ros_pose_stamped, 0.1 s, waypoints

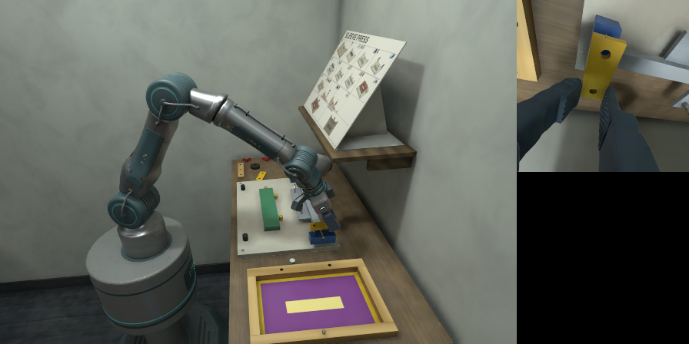R 655 -103 895, 42 16 -89, -1 99 17, 28. Base. Camera 404 -854 1491, 4 88 -48, 100 -7 -6
pose: {position: {x: 0.6547, y: -0.1033, z: 0.8955}, orientation: {x: 0.011, y: 0.973, z: 0.083, w: 0.217}}
gripper: {position: 0.0279}
base: {forward: 0.0000, left: 0.0000, turn_left: 0.000}

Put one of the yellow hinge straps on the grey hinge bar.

pose: {position: {x: 0.6552, y: -0.1022, z: 0.8924}, orientation: {x: 0.011, y: 0.973, z: 0.080, w: 0.216}}
gripper: {position: 0.0221}
base: {forward: 0.0001, left: 0.0000, turn_left: 0.000}
